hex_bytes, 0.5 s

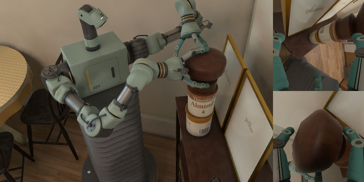R 185 704 888, 93 22 30, -21 97 -7, 138, tips 0 -77 146, 67 38 147, -67 38 147. L 199 793 1087, 12 70 -70, 11 -71 -69, 142, tips 0 95 138, 82 -48 138, -82 -47 139. Camera 2049, -6 67 74, 100 8 0

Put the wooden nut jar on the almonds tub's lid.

84587146F79B8057FF0008007F280180E805801800800800800800800800800800000800800800800800800800800800
